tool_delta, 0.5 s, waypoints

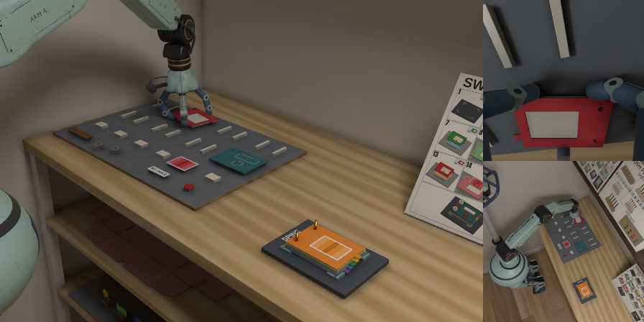R -143 564 1380, 6 100 3, -12 -2 99, 85, tips 0 -37 138, 33 17 137, -67 39 146. Base. Camera 580, 1 44 90, 100 -2 0

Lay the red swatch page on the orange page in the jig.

R499500482500500500485t500501500i498502500m512492503
